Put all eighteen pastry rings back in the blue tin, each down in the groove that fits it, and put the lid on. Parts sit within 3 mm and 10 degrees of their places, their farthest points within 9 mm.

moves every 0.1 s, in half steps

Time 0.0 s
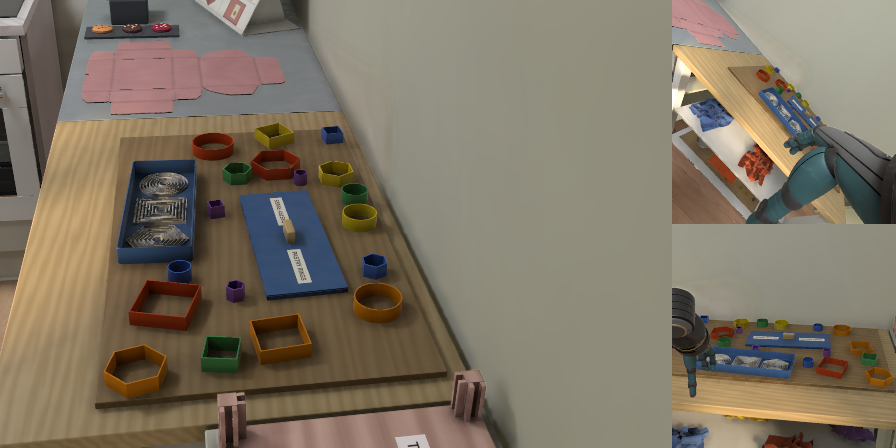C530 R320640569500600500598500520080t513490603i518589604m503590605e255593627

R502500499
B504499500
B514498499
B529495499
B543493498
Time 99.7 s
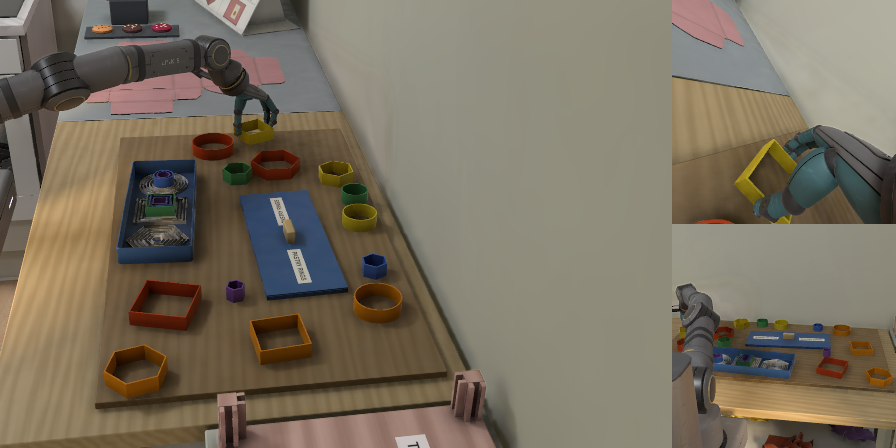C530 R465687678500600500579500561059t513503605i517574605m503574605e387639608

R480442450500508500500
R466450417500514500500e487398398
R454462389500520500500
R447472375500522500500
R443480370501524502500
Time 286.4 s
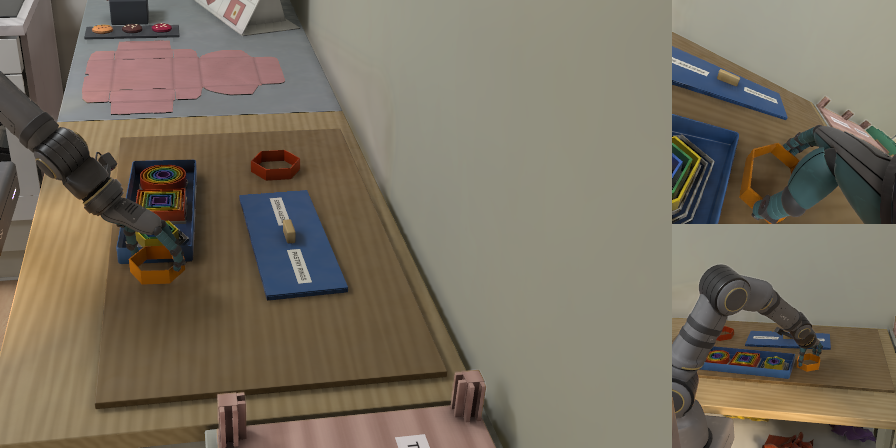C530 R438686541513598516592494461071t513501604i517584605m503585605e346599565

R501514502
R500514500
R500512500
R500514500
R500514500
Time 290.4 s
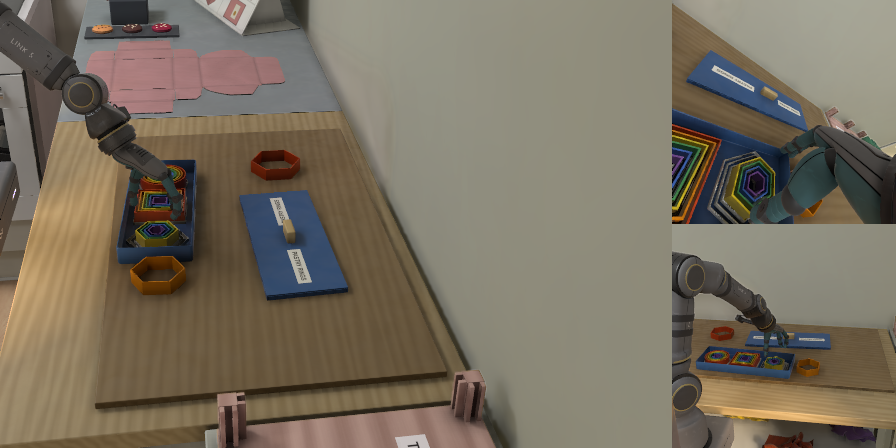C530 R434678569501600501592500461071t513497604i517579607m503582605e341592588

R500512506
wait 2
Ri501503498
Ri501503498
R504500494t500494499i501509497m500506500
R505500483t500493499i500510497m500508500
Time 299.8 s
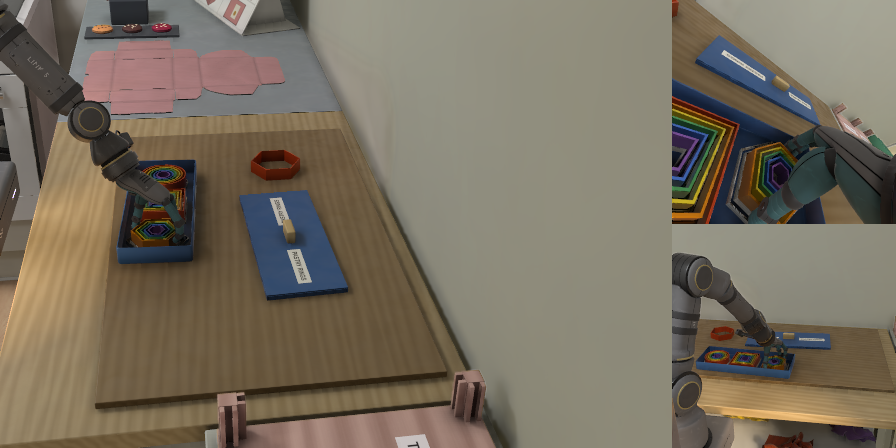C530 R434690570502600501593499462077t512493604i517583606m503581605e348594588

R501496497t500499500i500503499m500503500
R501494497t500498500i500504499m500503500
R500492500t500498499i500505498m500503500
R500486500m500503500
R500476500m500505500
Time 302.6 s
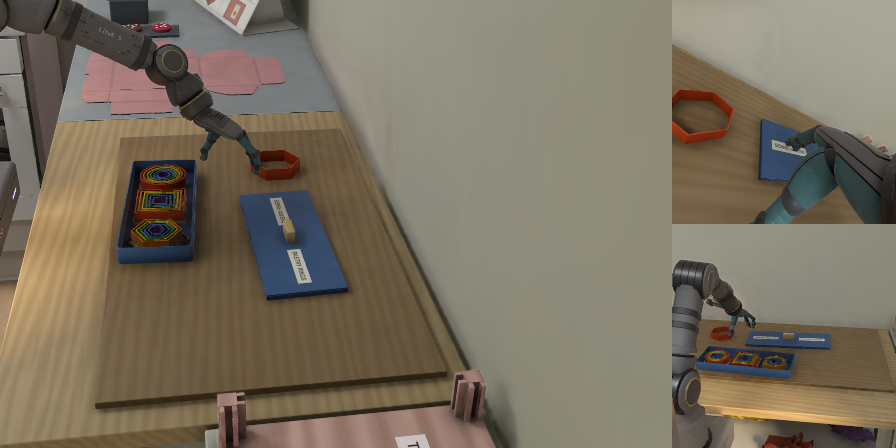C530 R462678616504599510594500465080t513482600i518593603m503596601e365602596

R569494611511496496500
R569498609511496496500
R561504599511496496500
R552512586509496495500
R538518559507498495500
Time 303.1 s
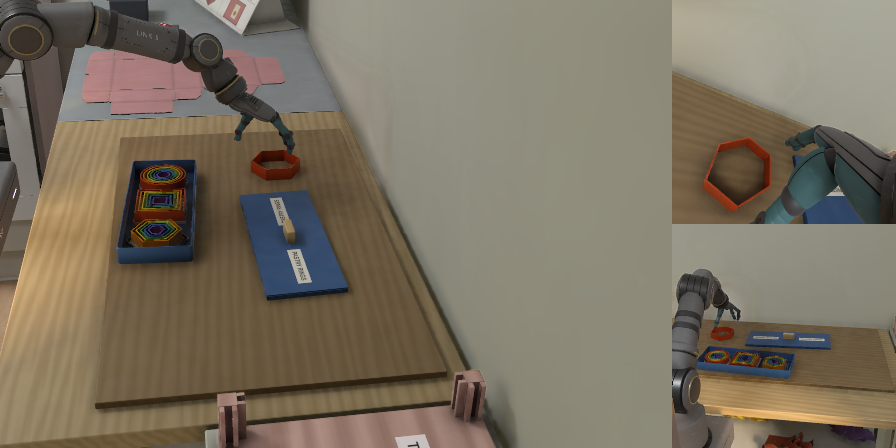C530 R476678638506598517595500468080t513482600i518593603m503596601e377615604

R523520536505498496500
R512516515
hold
hold
hold
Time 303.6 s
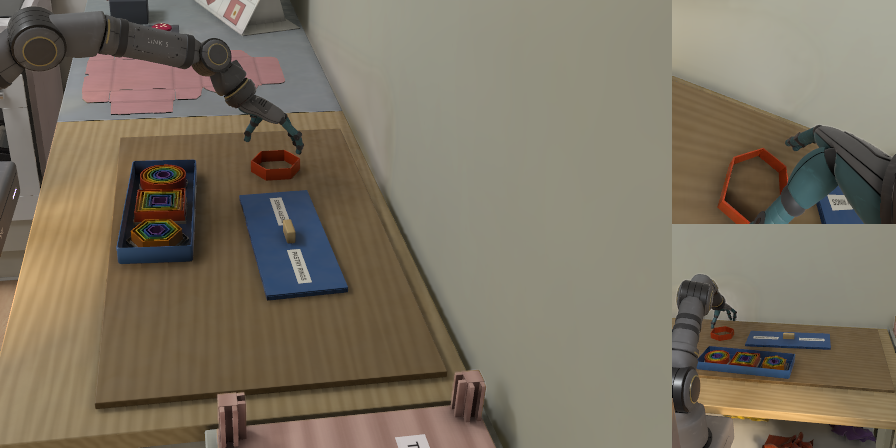C530 R479681643507598520595499469080t513482600i518593603m503596601e380619607

hold
hold
hold
R499498496
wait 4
R501506502
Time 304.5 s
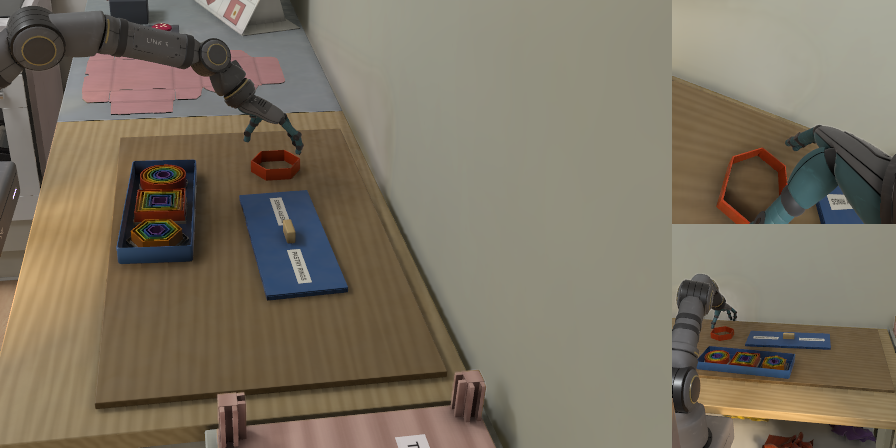C530 R478681642507598520595499469080t513482600i518593603m503596601e380619606

R501516504e508510497
R504528505
R504538505
R504538505
R502534506
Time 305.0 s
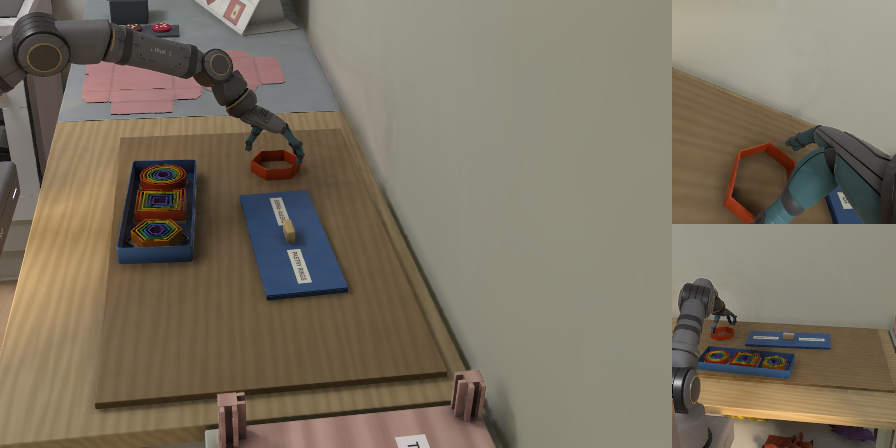C530 R479688644507598520595500469080t513482600i518593603m503596601e382622607

R502528506
R501522504
R501516502
hold
hold
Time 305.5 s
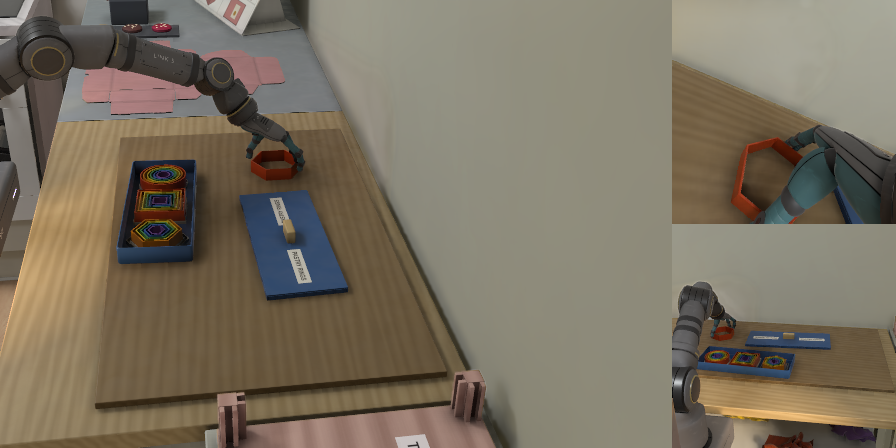C530 R479692645507598520595499469080t513482600i518593603m503596601e383624608

hold
Rt500504502i500496501m500498501
Rt500507504i500492503m500496503
hold
Rt500506503i500496501m500496503
Rt500502501i500501500m500495502
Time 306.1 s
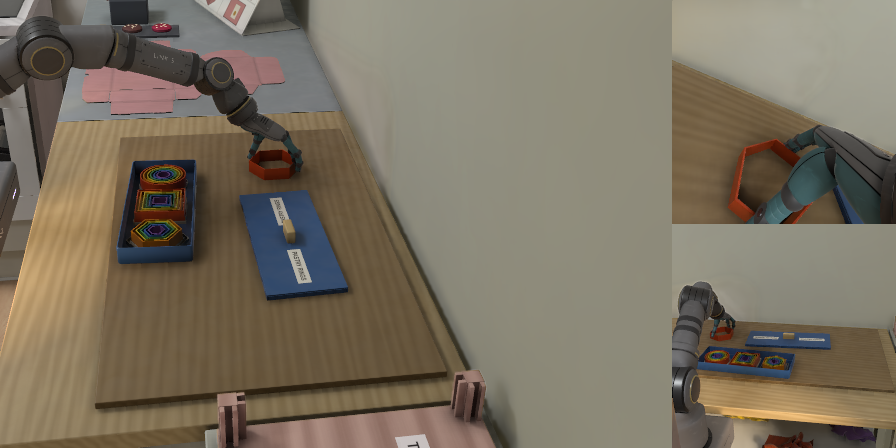C530 R479691645507598520595499469080t513486602i518586605m503592604e382624608

Rm500495501
Rm500495501
Rm500495500
Rm500495500
Rm500496500
Rt500506502i500499500m501500500
Rt500510503i500496501m500499500
Rt500514504i500494502m500497500
Rt500515504i500493502m500496500
R502498499
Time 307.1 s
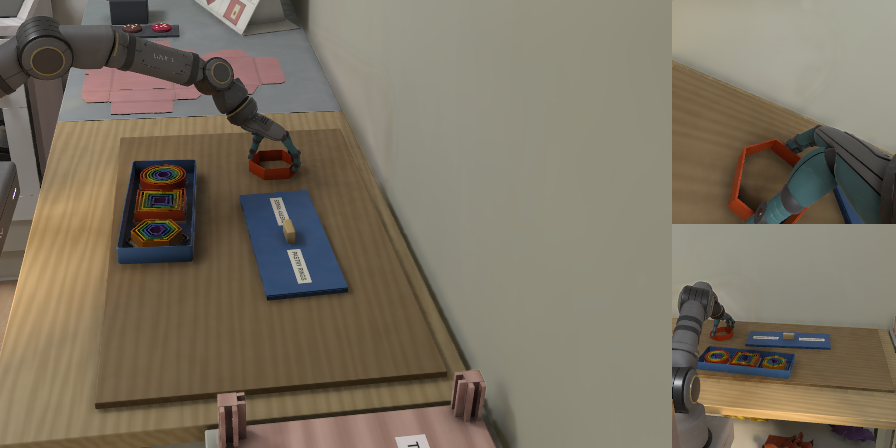C530 R479691645507598520595500469080t513487602i518586605m503585605e383624608

R502488499
R501476497
R499458496
R493446487
R479444465
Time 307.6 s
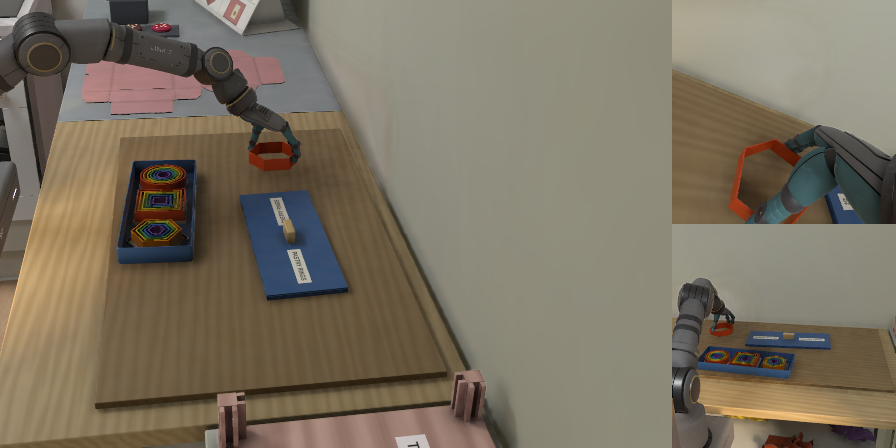C530 R479685644507598520595499469080t513488603i518586605m503585605e381622607

R463446439500502500500
R445458411
R435466394500504500500
R429478383
R426484380501504502500
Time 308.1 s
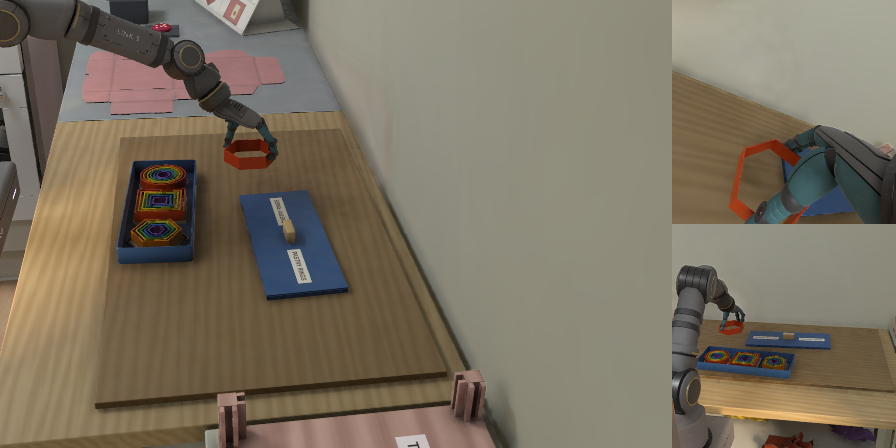C530 R469678627508598520594499467080t513488603i518586605m503585605e370606598

R425490378
R427492377499504503500
R427494379
R427498379498504501500
R427502379t500512504m500495501
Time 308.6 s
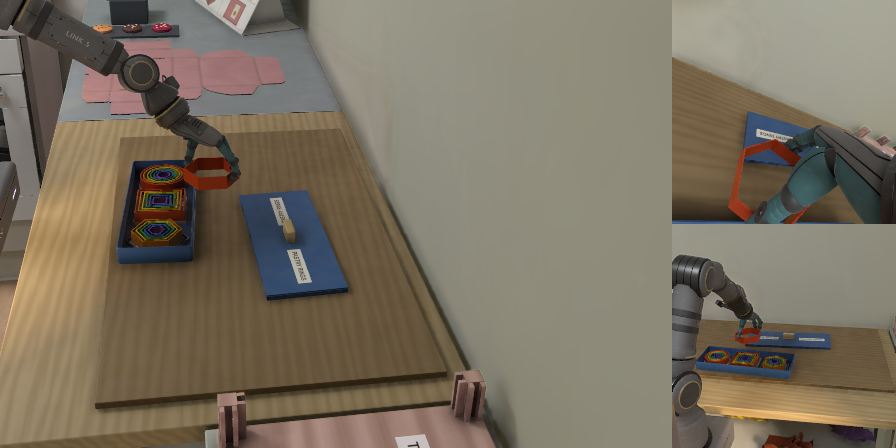C530 R452676600508598519594499465080t513488603i518586605m503585605e355596590

R427506379500504500500
R428508381
R429512383501504502500
R435518394
R444522407
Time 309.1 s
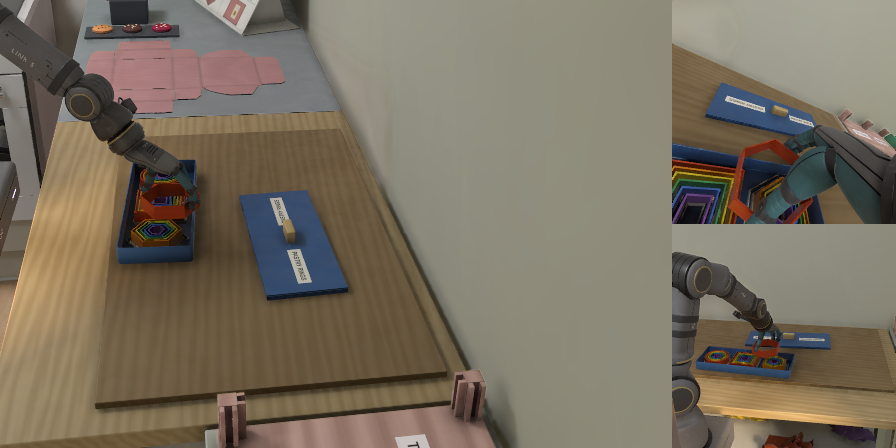C530 R437678577509598519593499463080t513487602i518586605m503585606e343593585

R461524431498502501500
R476524456
R488518477
hold
hold
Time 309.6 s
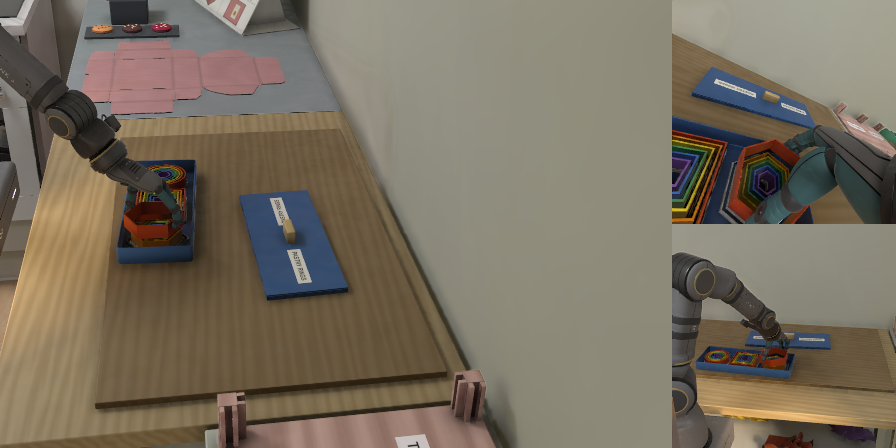C530 R433682569509598519593499462080t513487603i518586605m503585606e341593582

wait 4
R503500501
hold
hold
hold
R500502500
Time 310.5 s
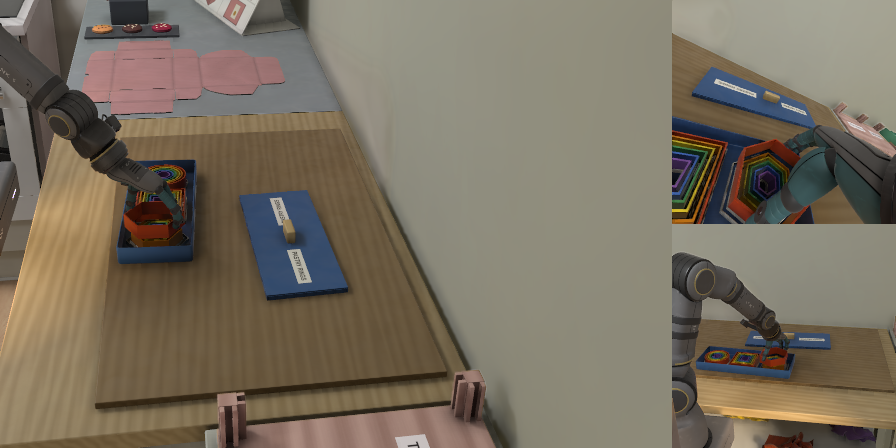C530 R433682569508598519592499462080t513488603i518586605m503585606e341593582

R502504499502500499500
R504510499
R505512496504502499500
R507514495
R505514496
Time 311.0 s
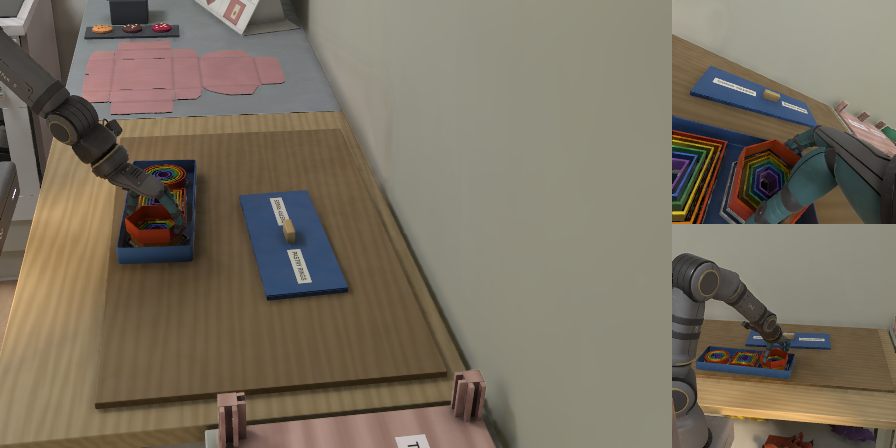C530 R434684569509598520592499461080t513488603i518586605m503585606e342593580

R504514499
R502514499
R500514500
R500514500
R500514500
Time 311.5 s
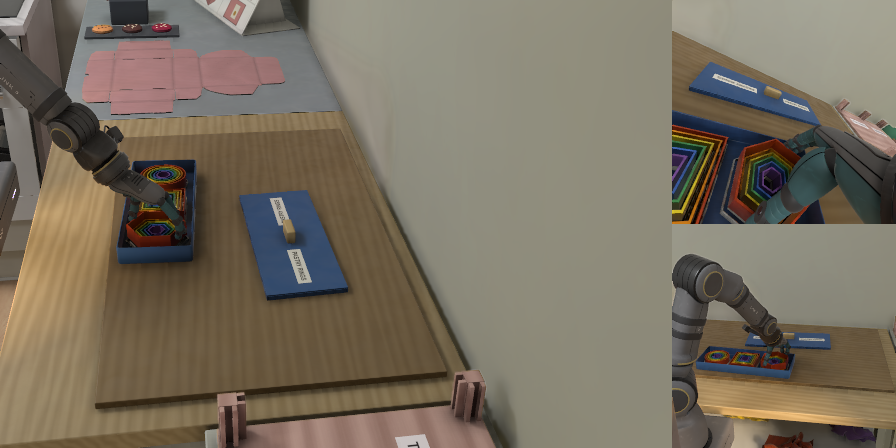C530 R434687569509597520592499461080t513488603i518586605m503585606e344594579

R500514500
R500514500
R502514499
R502514499
hold
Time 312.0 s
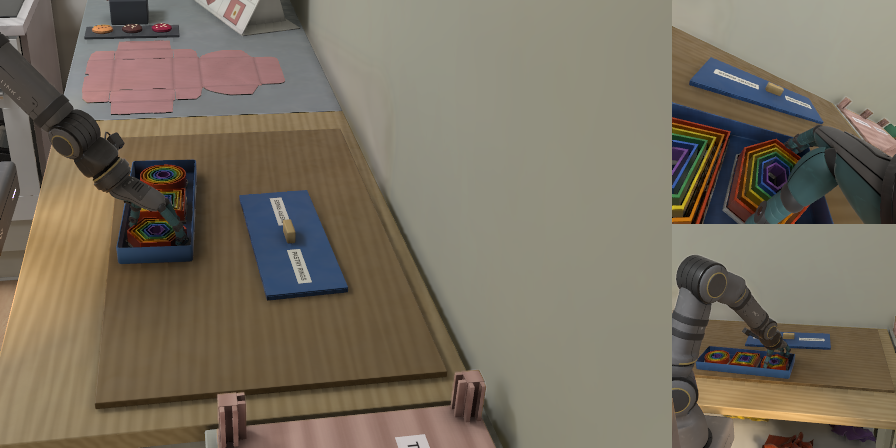C530 R434690569509597520592499461080t513487603i518586605m503585606e346595578

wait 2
Rt500509502i499495501m500497500
R500500500t500503501i500498500m500499500
R500498500t500499500i500501500m500501500
Rt500499499m500501500
R500496500t500498499i500502499m500502500
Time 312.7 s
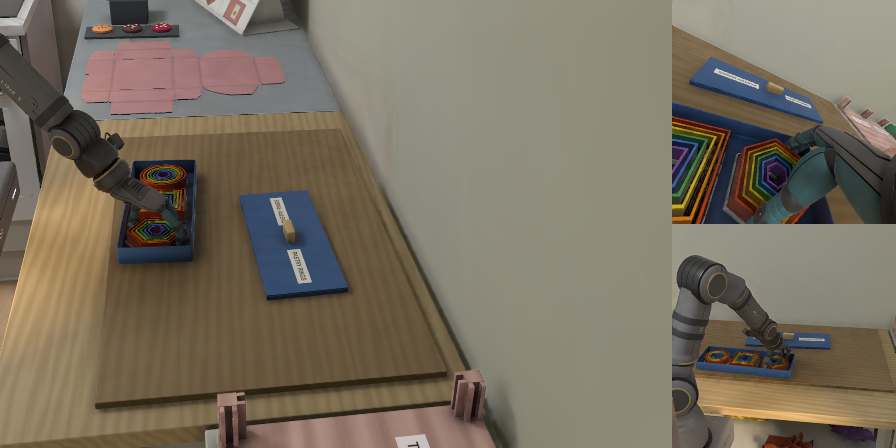C530 R434690569509597520592499461080t513485602i518587605m503586605e346595577

R502494499t500497498i500502499m500503500
R502488499t500495497i500507497m500508498
R502480499i500507497m500509497
R500462500t499499499i500506497m500507497
R500448500t499502501
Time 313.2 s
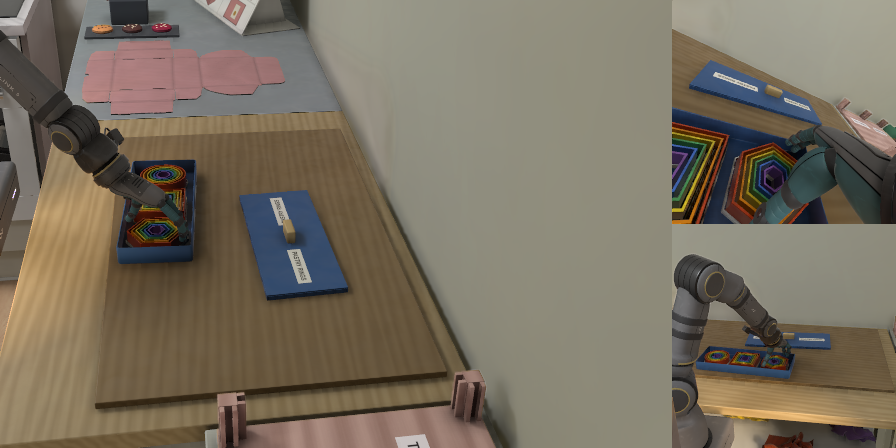C530 R434687569509598520592499461080t513480599i518594602m503595603e344594579

R500446500m500501499
R502454499e477492512
R502470499
hold
hold
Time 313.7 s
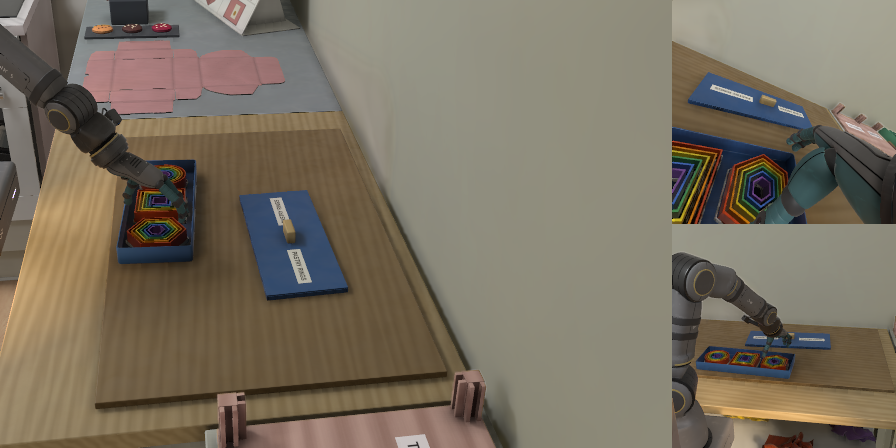C530 R434679569509598520592499461080t512483600i518595601m503596602e340592582

hold
hold
R513500502t500507503i500494503m500494503
R527500503500498500500t500512504i500489504m500488503
R551500505500494500500t500513504i500488504m500488503
R574498506496490501500i500490502m500489501
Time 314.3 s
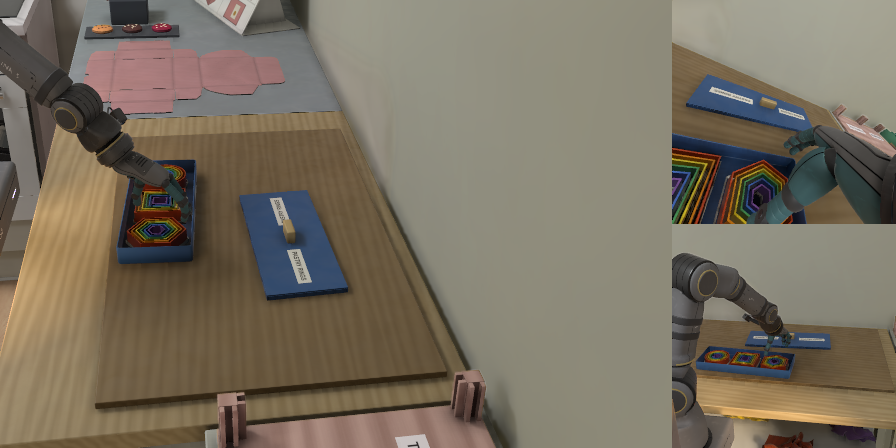C530 R436679569509597520592499462080t512490603i518588604m503588605e342593580

R599496509494482500500i500492501m500489500
R619492513490474501500i500489500m500488500
R628490514487464500500t500501500i500487500m500488500
R631490515485460501500t500502500i500488500m500488500
R626490515483456500500t500508500i500488500m500488500
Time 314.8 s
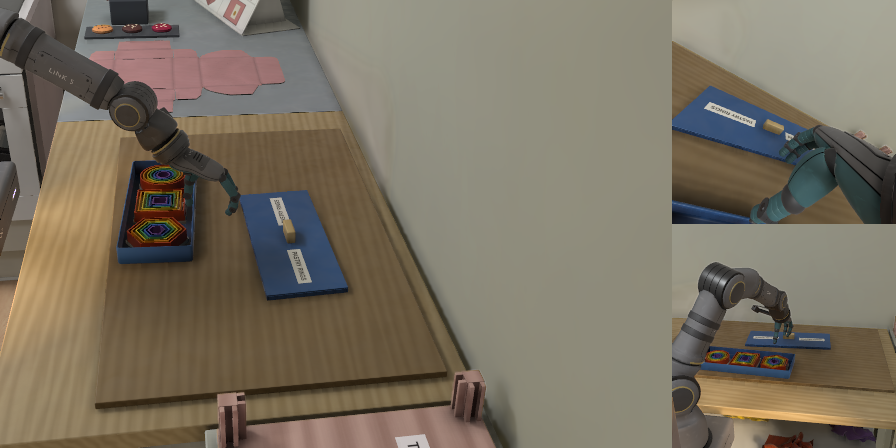C530 R460677571504599515598499481059t513497604i518570605m503569605e359603572

R620492515483456500500t500512500i500489500m500490500
R613494513483456500500t500512500i500495500m500495500
R605500514485458499500t500511500i500496500m500497500
R591508510487460500500t500511500
R575514509489466500500t500503500i500496500m500498500
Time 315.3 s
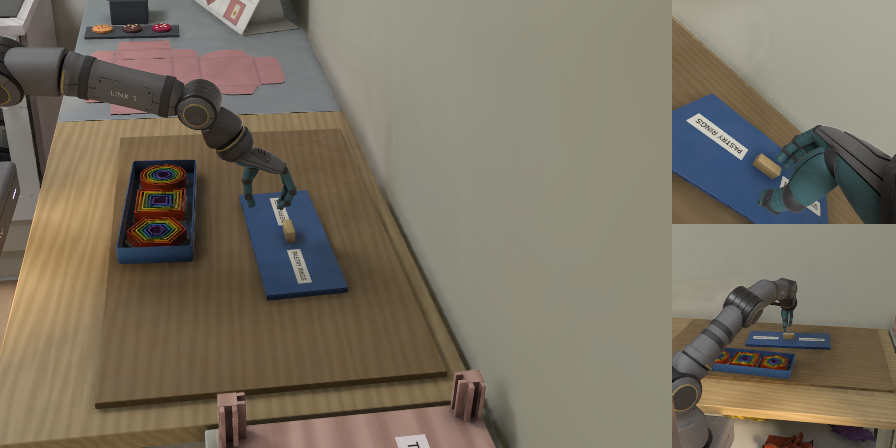C530 R483677574500600505599500512034t512513605i518560605m503560605e379623570

R553520505491476499500t501516497i499488497m500493498
R532522501493486498500t500503500i499500500m500499500
R516516498t501510498i500496499m500498499
Rt500498501i501507501m500503501
hold
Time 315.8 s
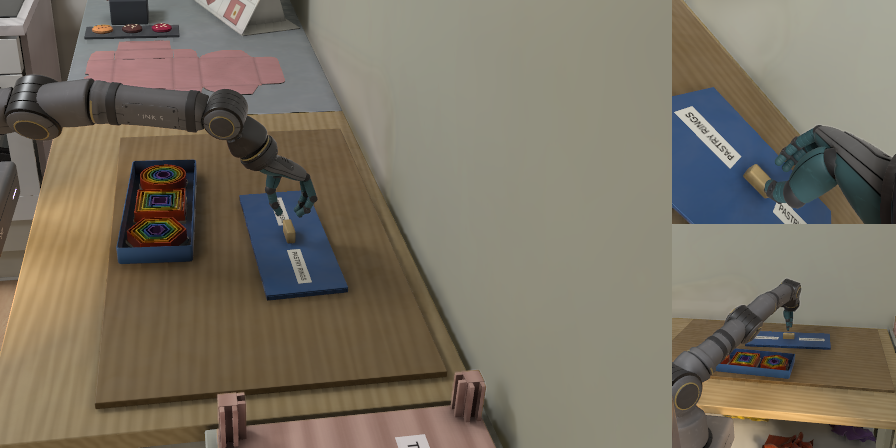C530 R490681575500600500597500523020t513523603i517555604m503557604e388638575

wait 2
Rt500499500m500501500
R500498500
hold
R498496501
hold
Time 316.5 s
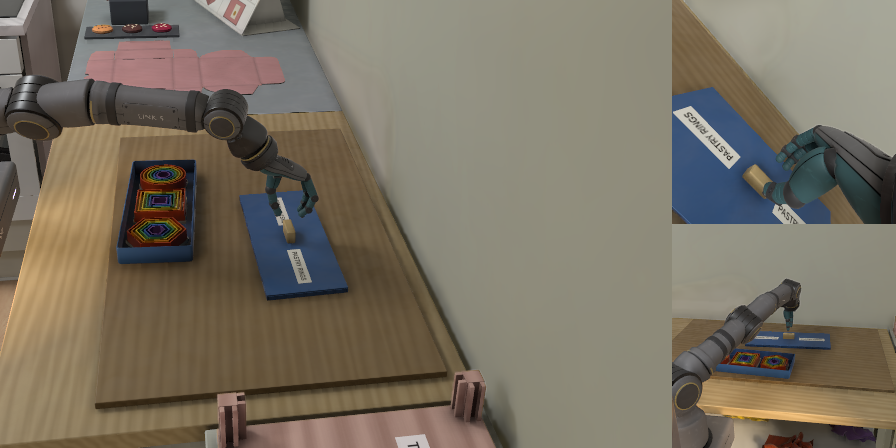C530 R490681575500600500597500523027t513520604i518560605m503559605e388638575

hold
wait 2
R500508500
R500518500
R500530500
R500538500
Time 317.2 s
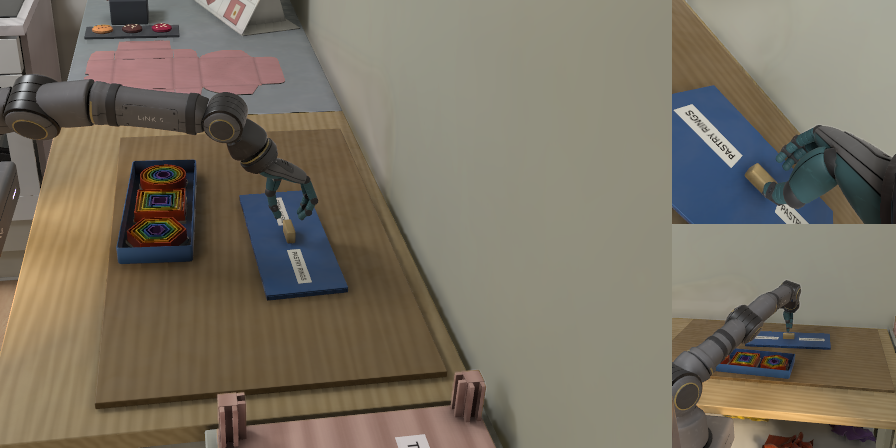C530 R490683575500600500597500523027t513520604i518560605m503559605e388638575

R499538498
R499536498
R499528498
R500524500
hold
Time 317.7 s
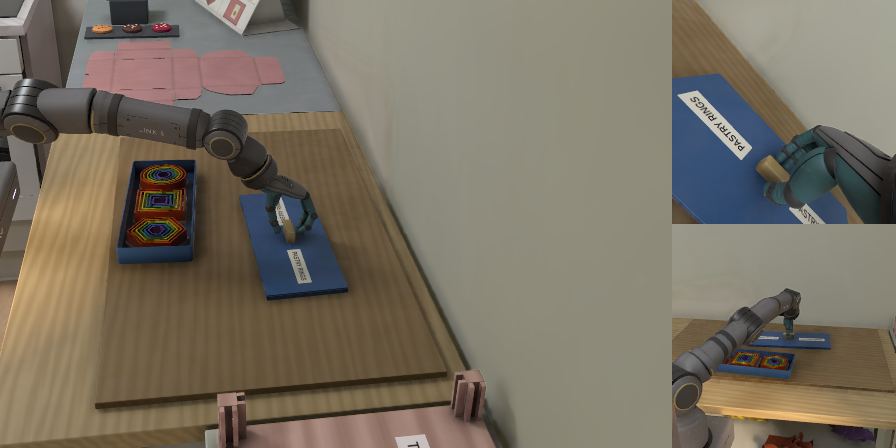C530 R490689575500600500597500523027t513520604i518560605m503559605e387639573

R500508500
hold
hold
hold
Rt501506500i500494500m500494500
Rt501511501i500493501m500491500
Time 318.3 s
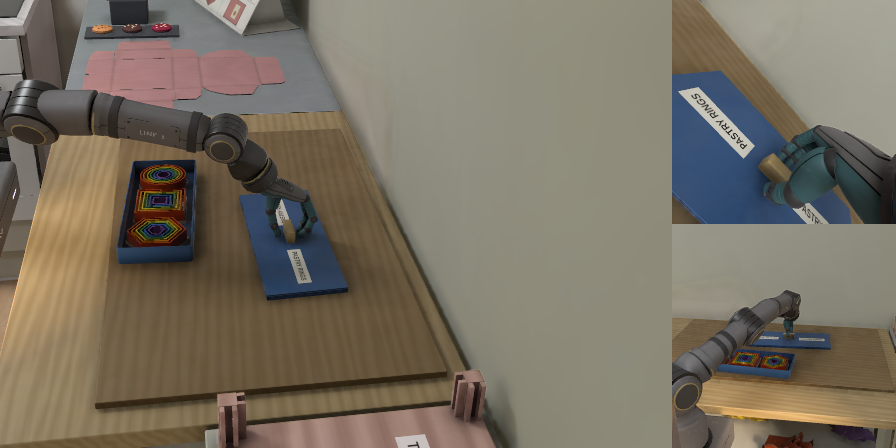C530 R490691575500600500597500523026t513520604i518559605m503559605e388639573

Rm500491499
Rt500509500i500493500m500490498
Rt500509499i500490498m500490497
Rt501513497i499489498m500489497
Rt501517495i499489497m501489496
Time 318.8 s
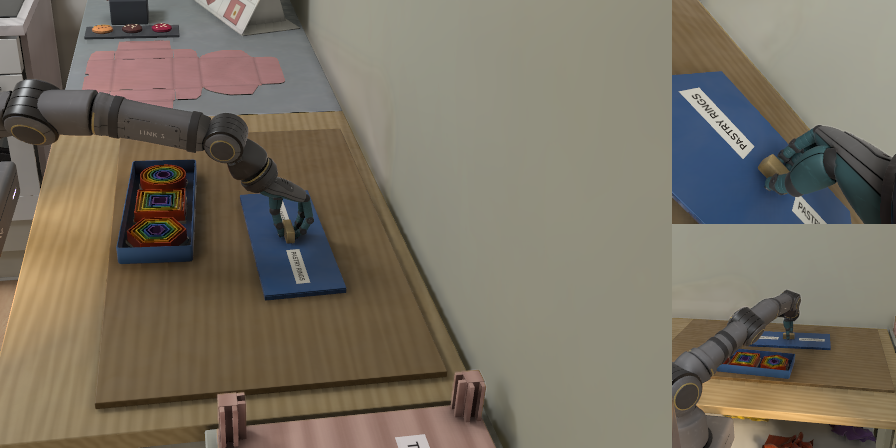C530 R490691575500600500597500523010t513526606i518550606m503549605e388639573

Rt500519494i499488495m501490495
Rt499520494i499488495
Rt499522493
hold
hold
R500488500
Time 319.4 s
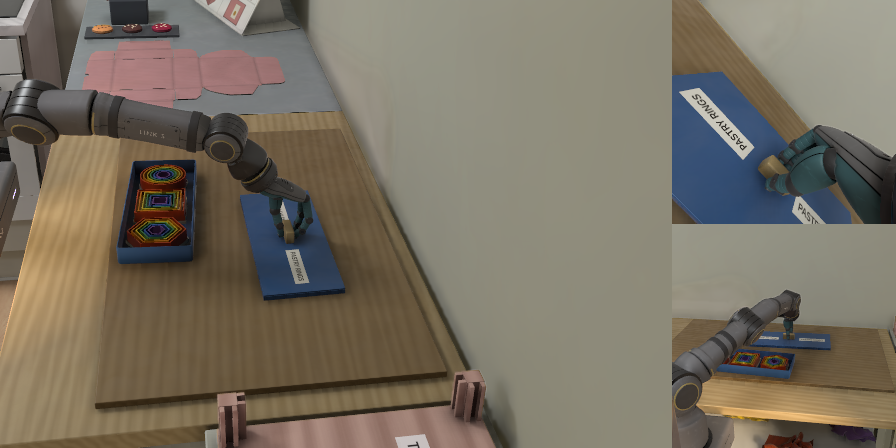C530 R490691575500600500597500523009t512526606i518549605m503549605e388639573

R500476500
R500460500
R498448501
R489438504
R474432511
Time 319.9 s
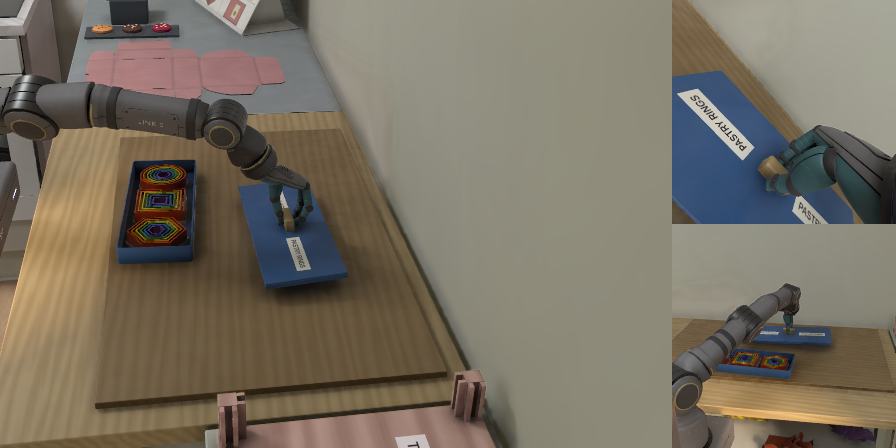C530 R490684575500600500597500523010t512526606i518549605m503549605e387637574

R449438523500502500500
R421446534500504500500
R397462545500506500500e404370481
R384474550500508500500
R379488554501508502500
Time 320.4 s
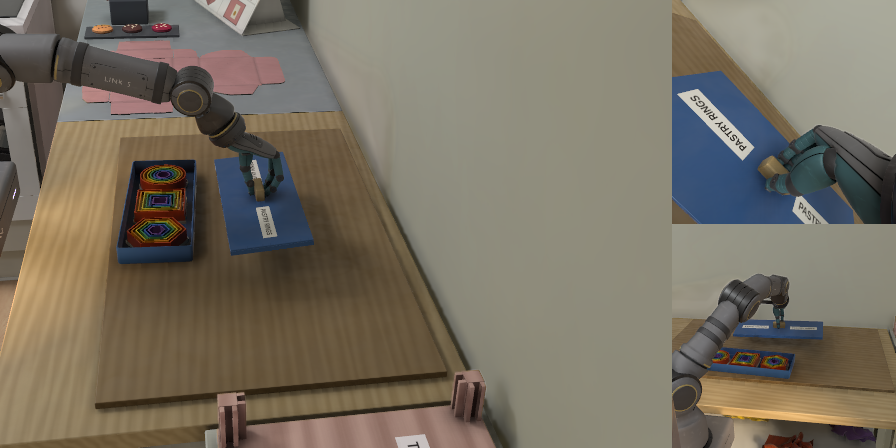C530 R475673581501600500598499520010t512526606i518549605m503549605e372613571

R377496554501508502500
R376504552501508502500
R380510551501506502500
R391518547501506502500
R410526540
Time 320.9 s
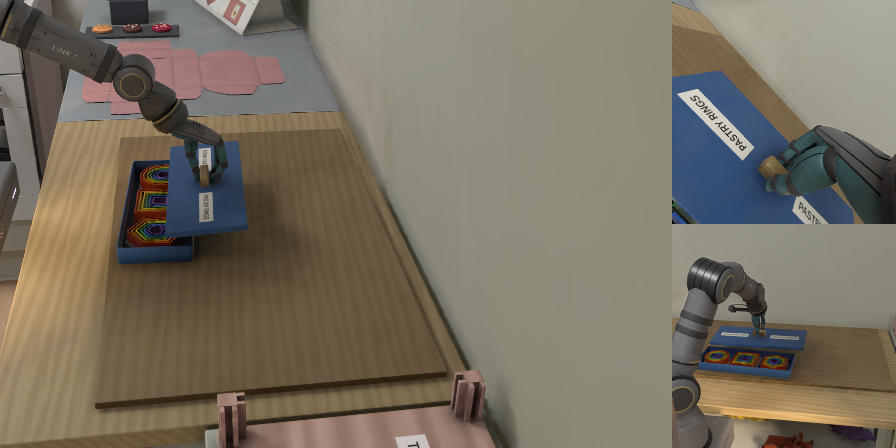C530 R450674592501600500599499515010t512526606i518549605m503549605e352597578

R436528529501504502500
R462528518
R482520509
hold
R498502501
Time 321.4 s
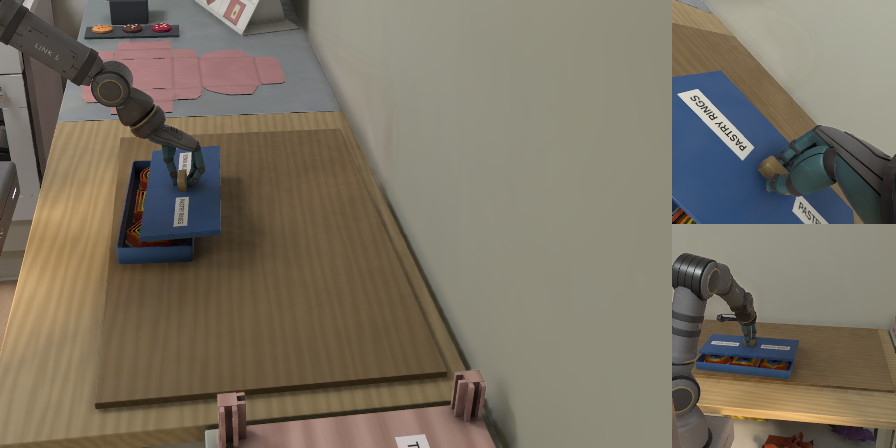C530 R441679596500600500599500513010t512526606i518549605m503549605e347594583

hold
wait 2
R496502499501500504500
R489504498500500506500
R482508498500500511500
R478508497500500513500
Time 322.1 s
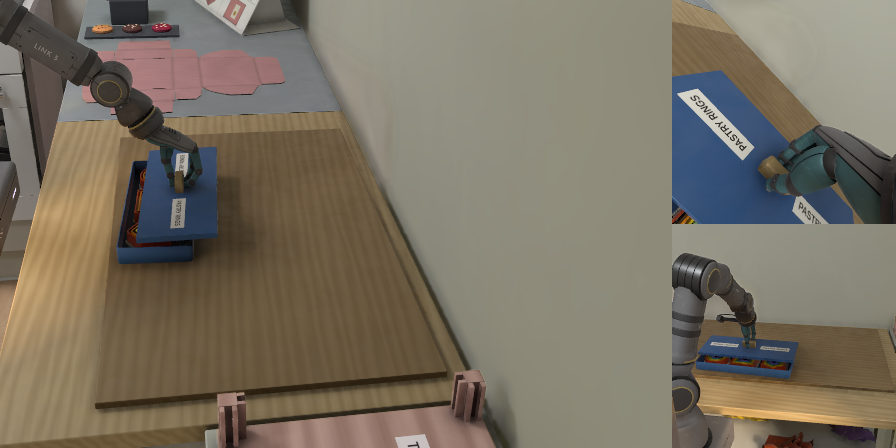C530 R439680596497600500599502513010t512526606i518549605m503549605e347594583

R473510497500500513500
R471510496500500513500
R473510495
R478508497
R484508497
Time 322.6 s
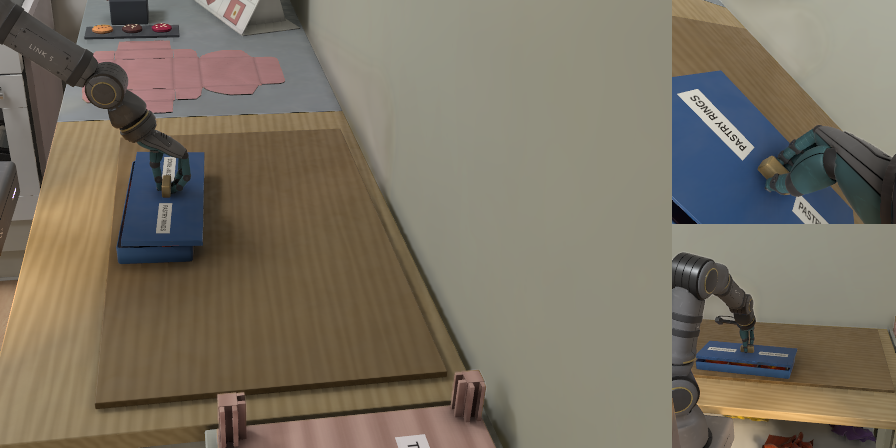C530 R434682595490600500599510513010t512526606i518549605m503549605e345593583

R487506498
R489504498
R489502498
R490500497
R491500499
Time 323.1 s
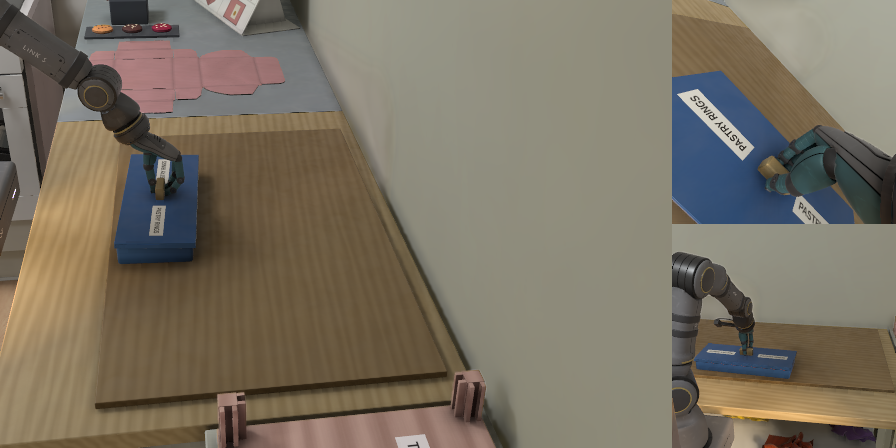C530 R431683595490600500599510513010t512526606i518549605m503549605e344593584

R493500498501500497500
R495502498501500496500
R497502499502500493500
R500504500
hold
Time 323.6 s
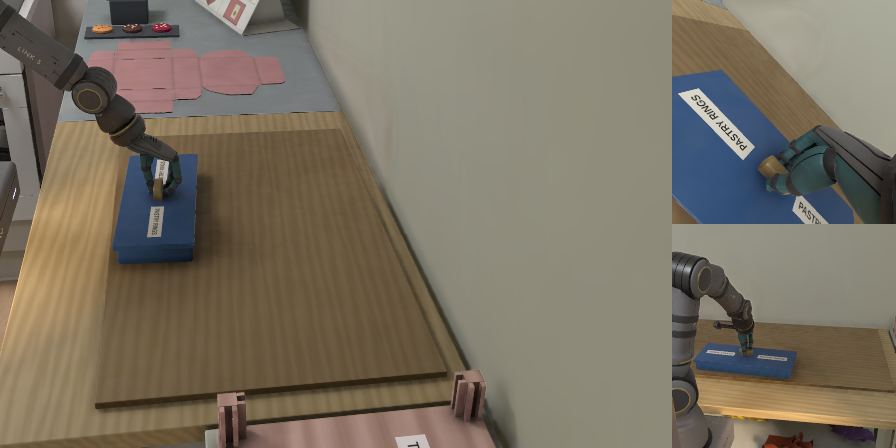C530 R430683595493600501599507513009t512527606i518549605m503549605e342592585

R500502500499500498500
hold
hold
hold
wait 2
R501500502
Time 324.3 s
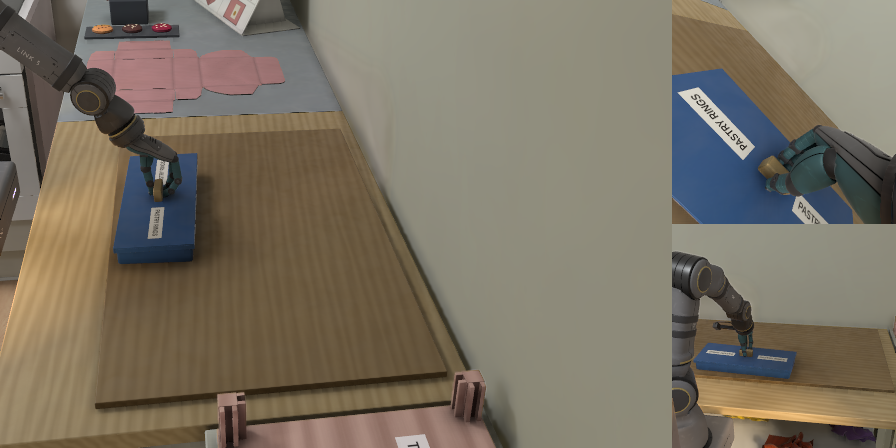C530 R430684595494600501599506513009t512527606i518549605m503549605e342592585

hold
hold
R499500503
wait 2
R501500502
R501504502
R501508502
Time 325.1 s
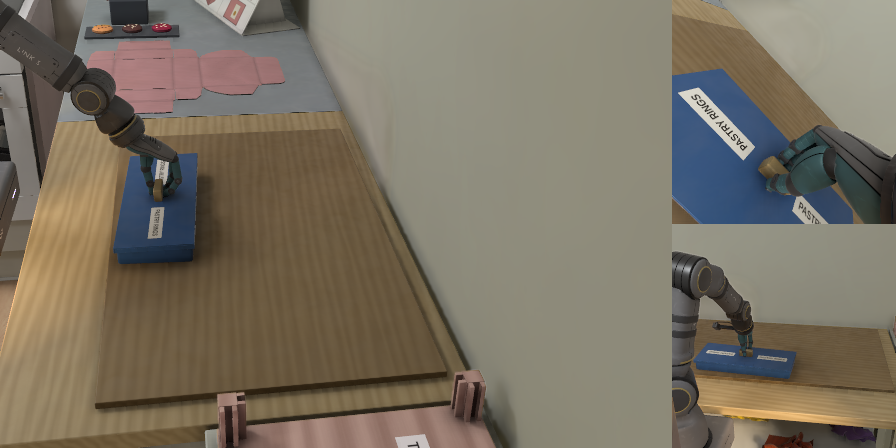C530 R430684595494600500599506513009t512527606i518549605m503549605e342592585

R501512502
R501516502
R500516500
R498518501
R498520501
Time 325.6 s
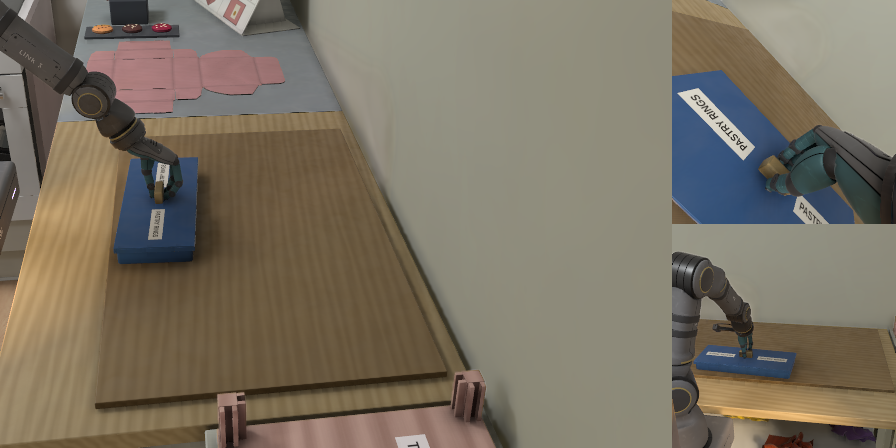C530 R431685595495600500599505513009t512526606i518548605m503548605e343593584

R498522501
R498526501
R498530501t498510497
R498534501t499514495
R504502501500500500500t499516494
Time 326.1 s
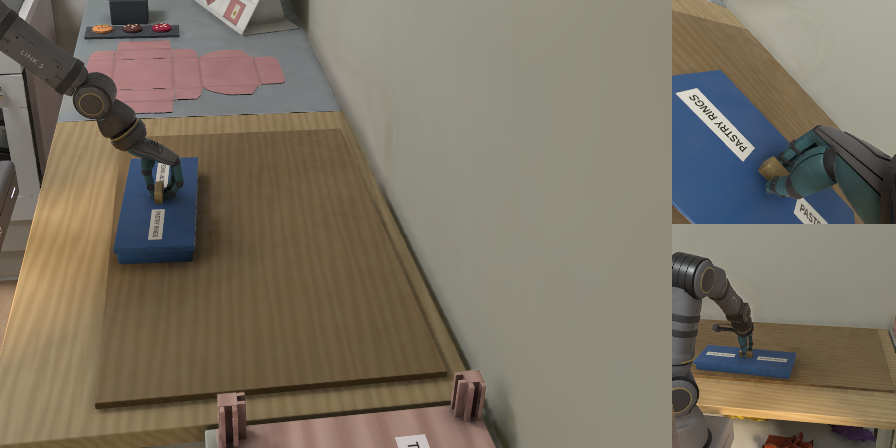C530 R431685596495600500599505513010t511524606i517546605m503547604e344593584

Rt500522492
Rt501527490
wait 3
Rt501525491
R502502499t500513497i500496499m500497499
Rt500499500i500501500m500500501
R502500499m500501500
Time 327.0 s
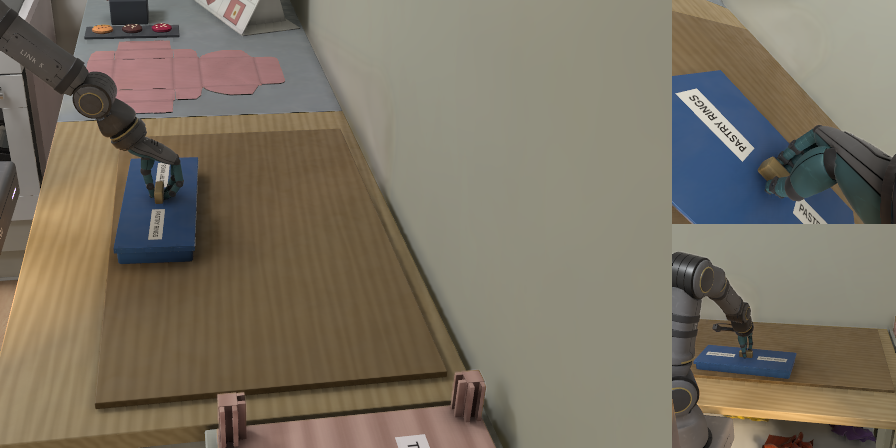C530 R431685596495600500599505513012t512523606i518548605m503548605e344593584

Rt500499500i500502500m500502500
R502498499t500499500i500502500
R502496499t500497500i500504500m500504500
R502490499t500493498i500509500m500509500
R500482500t501491498i500513500m500514500
R500466500t501494499m500511501
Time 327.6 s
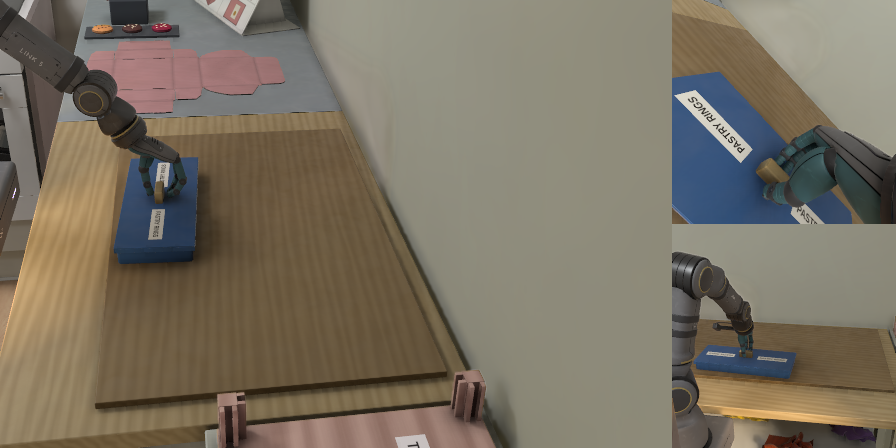C530 R431684596495600500599505513026t512517605i518556605m503556605e343593585

R500452500t501497500
R497436499i500503500
R490424497t500501500m500501500
R468416492
R445414490
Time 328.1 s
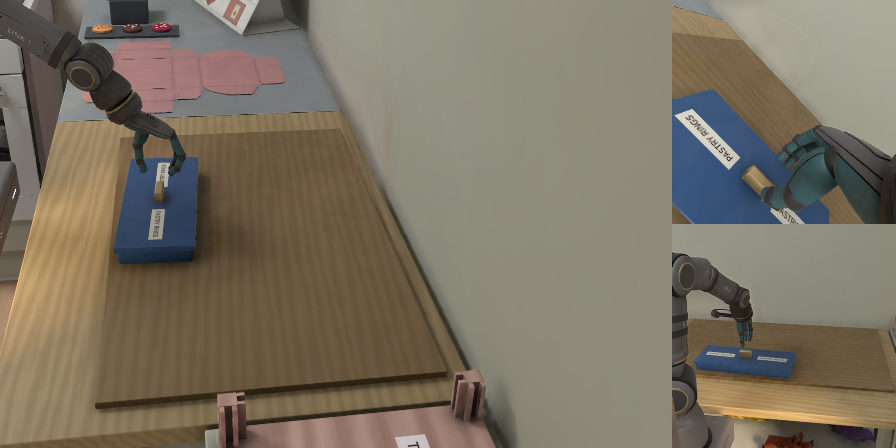C530 R430671595495600500599505513036t513515605i518563605m503563605e335591593

R427430486
R423448487
R434472487
R452486490
R472496493
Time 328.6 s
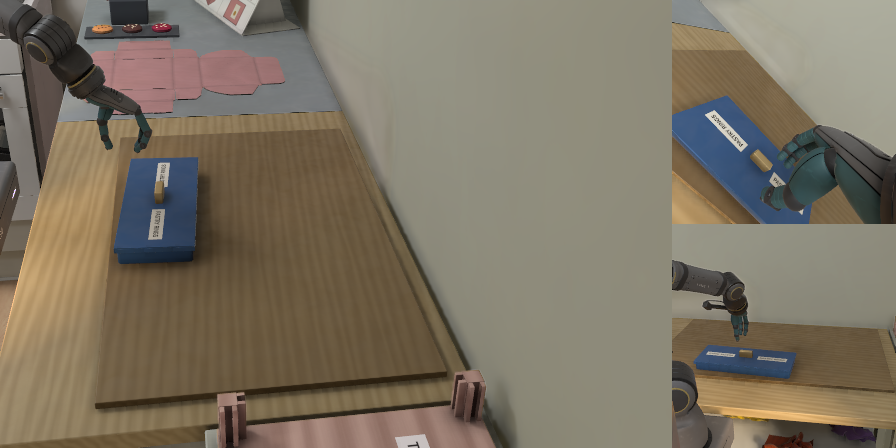C530 R416661593496600500599504513036t513515605i518563605m503563605e321593610

hold
hold
hold
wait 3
R504502499
hold
